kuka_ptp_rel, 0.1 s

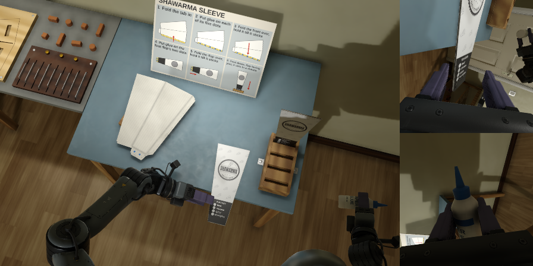R joints 0 74 -61 128 55 -56 -58, 410 -406 916, 78 -32 -54, -60 -14 -78, 39. L joints 61 34 -104 68 -28 50 -63, 450 75 814, -24 -87 -42, -11 -41 91, 60. Torso joints 457. Base. Camera 214 98 2091, 35 -1 -94, -3 -100 0

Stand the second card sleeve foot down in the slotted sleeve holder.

R: PTP_REL {A1 0.01, A2 -0.01, A3 0.01, A4 -0.05, A5 -0.08, A6 0.01, A7 0.08}
R: GRIP(1.0)
L: PTP_REL {A1 0.03, A2 -0.11, A3 -0.02, A4 -0.20, A5 -0.02, A6 0.11, A7 0.00}
